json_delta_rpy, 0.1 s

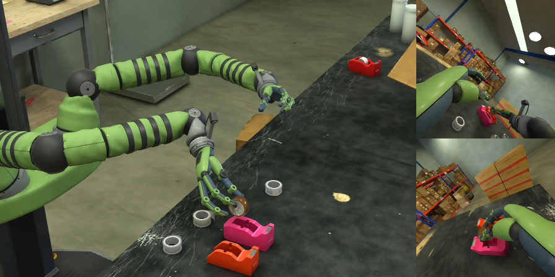R 867 -68 111, 88 5 -47, 0 -100 -10, 34, tips 19 53 144, 24 87 145, 6 117 144. L 754 223 189, 0 -99 -10, -94 3 -34, 50, tips 19 -60 144, 25 -124 139, 6 -126 144. Camera 1527 -1199 986, -48 73 -48, 84 54 -3

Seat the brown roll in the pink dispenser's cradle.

{"right": {"position": {"x": 4.0, "y": 0.0, "z": -2.7}, "grip": 0.16, "thumb": {"thumb_x": 2.0, "thumb_y": 1.3, "thumb_z": -0.2}}, "left": {"position": {"x": 0.0, "y": 0.1, "z": 0.0}}}
